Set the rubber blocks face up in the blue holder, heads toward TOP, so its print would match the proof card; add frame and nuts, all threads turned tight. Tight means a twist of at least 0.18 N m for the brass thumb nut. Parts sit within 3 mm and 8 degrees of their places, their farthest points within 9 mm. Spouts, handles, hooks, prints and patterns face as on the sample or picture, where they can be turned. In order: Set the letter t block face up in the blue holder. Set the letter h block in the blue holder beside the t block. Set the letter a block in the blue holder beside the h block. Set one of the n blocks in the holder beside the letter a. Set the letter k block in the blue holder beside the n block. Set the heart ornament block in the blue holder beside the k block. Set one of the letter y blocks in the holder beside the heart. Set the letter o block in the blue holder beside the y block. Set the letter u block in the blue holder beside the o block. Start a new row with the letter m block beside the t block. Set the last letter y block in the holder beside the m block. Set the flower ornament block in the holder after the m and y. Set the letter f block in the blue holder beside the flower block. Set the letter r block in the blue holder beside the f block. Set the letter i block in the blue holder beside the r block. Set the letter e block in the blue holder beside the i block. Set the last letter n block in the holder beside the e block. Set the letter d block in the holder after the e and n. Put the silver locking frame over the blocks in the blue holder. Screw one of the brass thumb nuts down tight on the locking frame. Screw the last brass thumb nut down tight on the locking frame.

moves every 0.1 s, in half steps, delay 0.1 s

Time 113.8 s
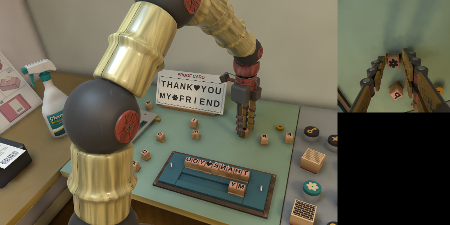C535 R550657448500600500568500573032e499528378

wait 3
R497496497
hold
hold
R497496499
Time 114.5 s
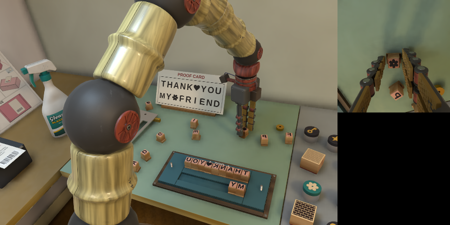C535 R550657448500600500568500573032e499528378

hold
hold
R497496499500500500487
hold
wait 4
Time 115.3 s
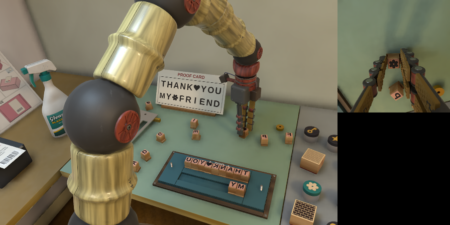C535 R550657448500600500568500573022e499528378

R498496496500500500497
hold
R499486498
R497470499
R494444492502498499500
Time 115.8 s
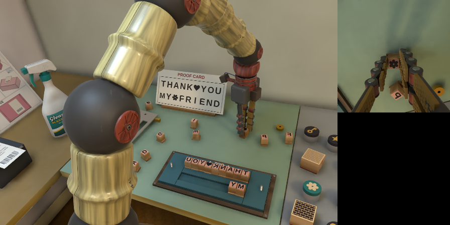C535 R550657448500600500568500573021e499528378

R487422475500492500500
R475424445500488500500
R458450411500486500500
R448480387500484500500
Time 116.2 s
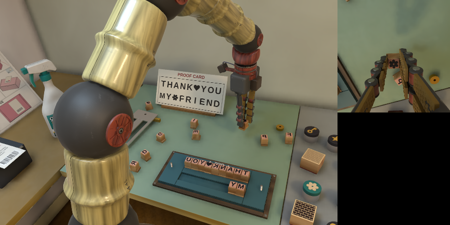C535 R548644443500600500565500576021e494521370

R445492380498482501500
R445498380498482501500
R443500381498482501500
R445498380498482501500
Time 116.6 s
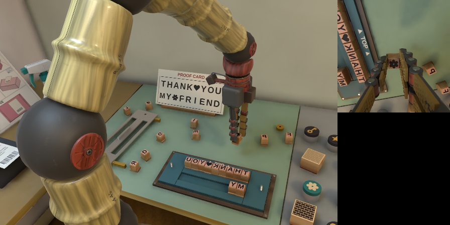C535 R537642420500600501556499583021e483513353

R444498378498482501500
R449510389498484501500
R458528411498486501500
R473540442
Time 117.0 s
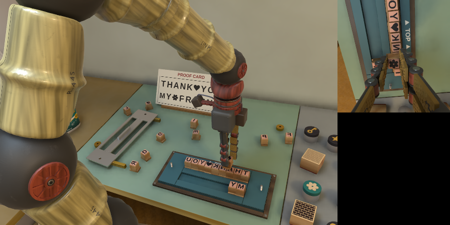C535 R527643397500600502545498589021e471509336

R488542472496496502500
R499528492
R501514497
R499500498
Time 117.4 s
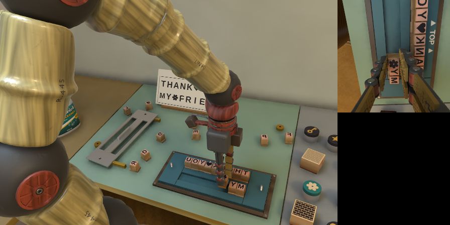C535 R523651390500600500541500591021e471510336

hold
hold
R501502497
R506506498
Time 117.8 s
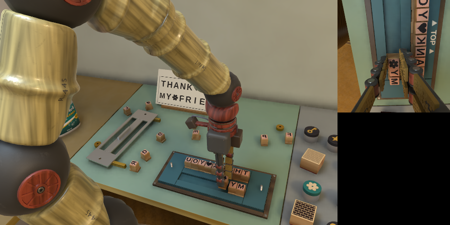C535 R523651390500600500542500591021e471510336

R505508496
R503506497
R500508496
R500510496
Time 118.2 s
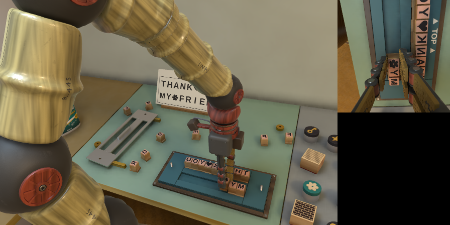C535 R524653389500600500542500591021e472510337

R501510497
R499508498
hold
hold
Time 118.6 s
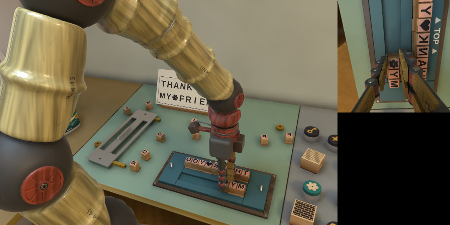C535 R525655389500600500542500591021e474511338

R499500498500500500511
hold
hold
hold
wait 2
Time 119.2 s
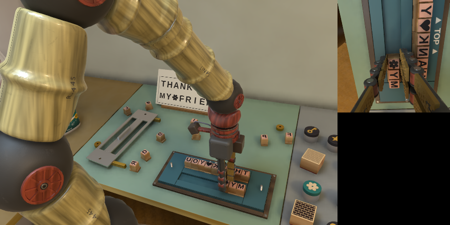C535 R525656389500600500542500591026e474511339

R498494496
R498478496
R503460503502498499500
R529446523502496499500
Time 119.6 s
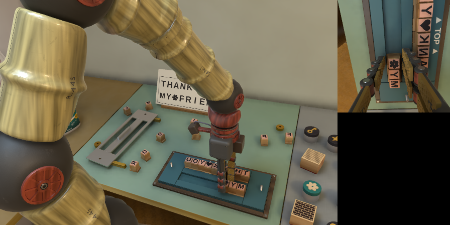C535 R525655389500600500542500591032e473511338

R557444543500496500500
R586462566498494501500
R602484578498494501500
R608498581500492500500
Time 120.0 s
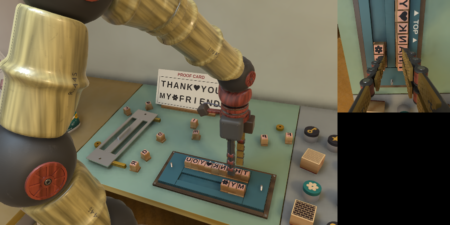C535 R534645397500600500539500592032e476510341

R608498581502492499500
R605496580501492497500
R603498580501492497500
R604498582501492497500
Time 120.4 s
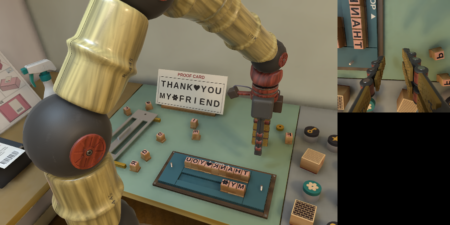C535 R556645414499600499534501594032e493516355

R603498580501492497500
R596504573503494497500
R580514562503494497500
R551524539
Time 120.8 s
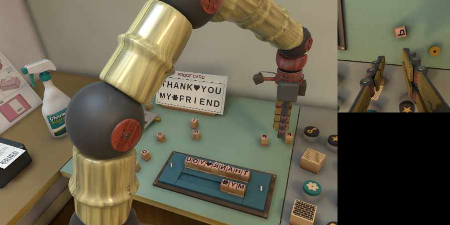C535 R576646430499600499529501596032e508526368

R526526520502496499500
R505516502
R499504498
R497496499501500497500
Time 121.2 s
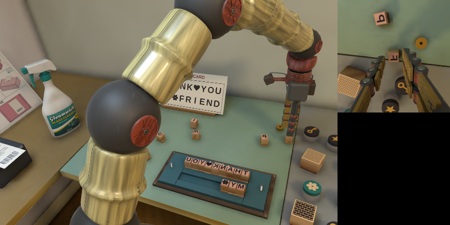C535 R584651436499600499526501596032e515532373

hold
hold
R497504499
R497512499
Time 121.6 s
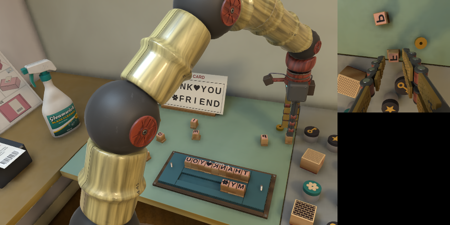C535 R584651436500600500526500596032e515532374

R496520500
R497520499
R497518497
R498514496
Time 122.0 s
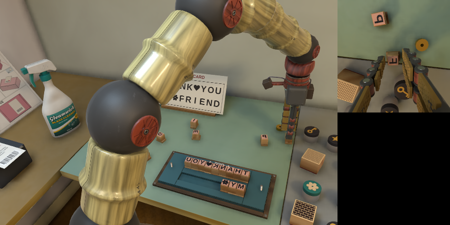C535 R584655436500600500526500596032e516534374

R497508497
hold
R497496499
hold
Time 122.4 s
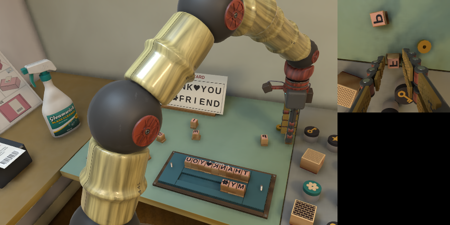C535 R584657436500600500526500596032e516535375

hold
R497496499500500500486
hold
hold
hold
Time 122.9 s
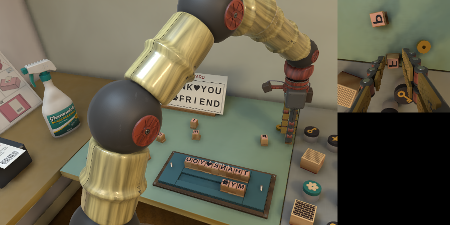C535 R584657436500600500526500596030e516535375

hold
hold
R498488496
R498470496
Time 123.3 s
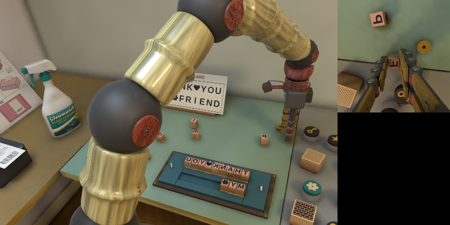C535 R584657436500600500526500596021e516535375

R491444493
R476420484502502499500
R449424465500506500500
R418450445500506500500
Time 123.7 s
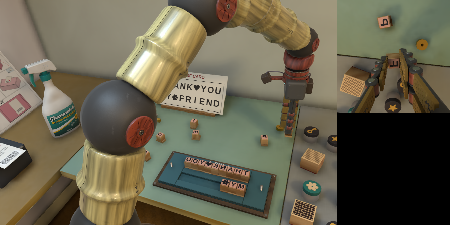C535 R581646434500600500527500596021e512530372

R394482429500506500500
R388494425500508500500
R388496425498508501500
R388498425499508503500
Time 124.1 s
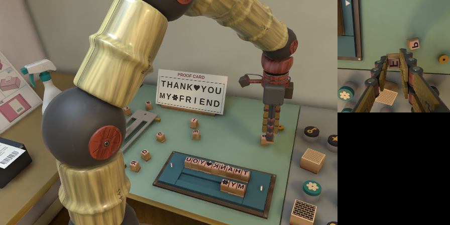C535 R561642420501600501532499595021e498519360

R388498425499508503500
R388498424499508503500
R386498424498506501500
R387498426498506501500
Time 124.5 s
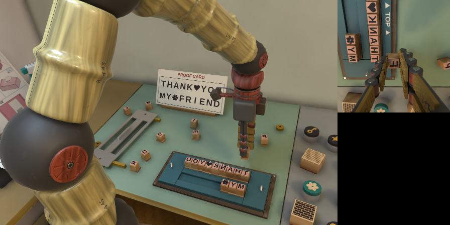C535 R539642406501600501537499593021e482511347

R398508432499506503500
R418526443499506503500
R447540462
R475542482
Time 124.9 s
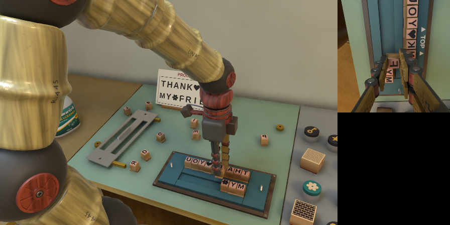C535 R520646393501600500541499591021e468509334

R494530496
R499514498
hold
hold
